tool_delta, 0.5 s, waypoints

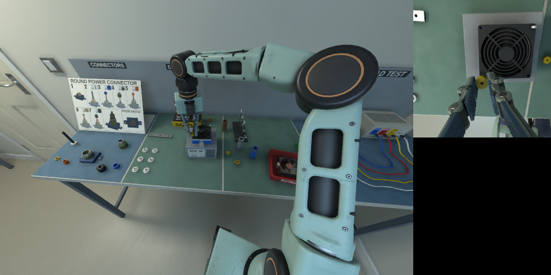R -65 427 446, 0 100 0, 98 0 22, 19. Camera 590, 0 72 69, 100 0 0

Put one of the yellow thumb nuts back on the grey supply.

R501500512500500500493
